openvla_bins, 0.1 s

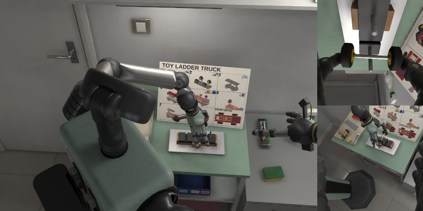R 366 67 1143, -49 -6 87, 86 -23 47, 126, tips 0 -75 145, 23 74 147, 0 74 147, -23 74 147. L 197 106 1629, 37 57 73, 9 -80 59, 80, tips 0 51 145, 23 -84 143, 0 -46 147, -23 -78 145. Base. Camera 1443, -3 -64 -77

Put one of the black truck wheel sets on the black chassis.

128 128 128 128 128 128 255 128 128 128 128 128 128 128 128 128 128 128 128 133 132 133 126 128 129 131 128 128 128 128 128 128 128 128 128 128 128 128 128 128 128
